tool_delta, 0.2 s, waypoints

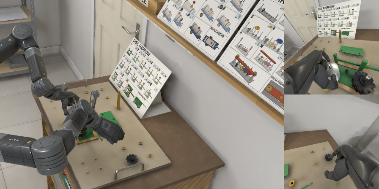R -29 998 1127, 13 91 40, 96 -1 -29, 34, tips 15 13 124, 15 80 125, 7 44 74, -10 40 66, -22 39 59. L -231 1053 1349, 40 90 -16, -37 0 -93, 30, tips 16 -16 108, 16 -78 109, 7 -45 63, -10 -42 56, -22 -41 51. Base. Camera 1157, 5 56 82, 100 -9 0

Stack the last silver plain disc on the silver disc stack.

R500500500t500501500i500500500m500500500r500500500l500500500 L500500500500500500504t499504502i499498504m500500502r500501501l500501501 B500500500
